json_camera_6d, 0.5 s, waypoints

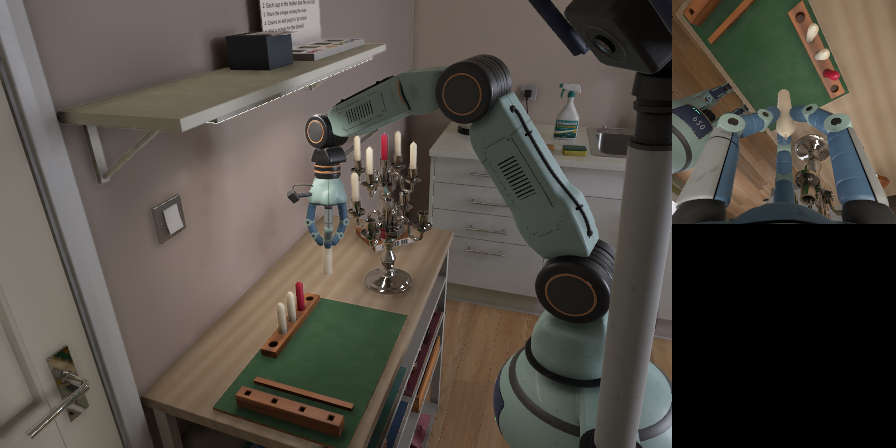R -20 39 1125, 0 97 26, -7 -26 96, 15, tips 0 -14 147, 14 8 146, -14 8 147. Base. Camera 775, -4 -90 -43
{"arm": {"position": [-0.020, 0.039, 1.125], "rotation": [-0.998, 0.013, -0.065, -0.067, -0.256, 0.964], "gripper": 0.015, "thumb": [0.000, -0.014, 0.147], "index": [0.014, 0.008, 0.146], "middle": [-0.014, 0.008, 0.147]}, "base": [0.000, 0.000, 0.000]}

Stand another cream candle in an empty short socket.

{"arm": {"position": [0.100, -0.099, 1.194], "rotation": [-0.996, 0.017, -0.090, -0.091, -0.235, 0.968], "gripper": 0.000, "thumb": [0.000, -0.007, 0.144], "index": [0.006, 0.004, 0.143], "middle": [-0.006, 0.003, 0.142]}, "base": [0.000, 0.000, 0.000]}
